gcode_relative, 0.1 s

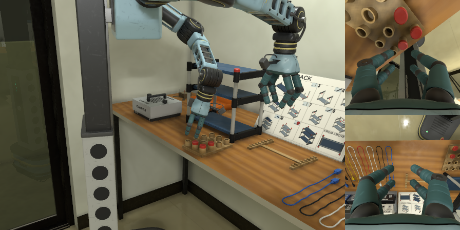R 403 -362 1061, 0 0 -100, -37 93 0, 32, tips 19 -24 131, 19 24 131, -19 24 131, -19 -24 131. L 246 -54 865, -25 11 -96, -39 -92 0, 34, tips 18 25 131, 19 -25 131, -19 -25 131, -19 25 131. Base. Camera -92 -1131 1297, 22 92 -31, 97 -23 1

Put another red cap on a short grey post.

T2 G91 G1 X0.0 Y0.0 Z0.0 A0.0 B0.0 C0.0 S34.0
